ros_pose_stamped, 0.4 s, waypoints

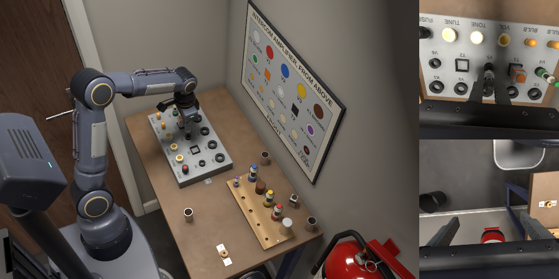R 329 -300 222, 0 0 -100, -3 100 0, 110. L 438 396 123, 0 0 -100, -3 100 0, 17. Camera 166 -464 1224, 23 56 -80, 92 -39 0
right_pose: {position: {x: 0.3294, y: -0.2998, z: 0.2219}, orientation: {x: -0.014, y: 1.000, z: 0.002, w: 0.002}}
right_gripper: {position: 0.1100}
left_pose: {position: {x: 0.4380, y: 0.3956, z: 0.1229}, orientation: {x: -0.014, y: 1.000, z: 0.002, w: 0.002}}
left_gripper: {position: 0.0171}

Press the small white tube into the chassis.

right_pose: {position: {x: 0.3295, y: -0.3001, z: 0.2219}, orientation: {x: -0.014, y: 1.000, z: 0.002, w: 0.002}}
left_pose: {position: {x: 0.4377, y: 0.3941, z: 0.1144}, orientation: {x: -0.013, y: 1.000, z: 0.001, w: 0.003}}
left_gripper: {position: 0.0001}
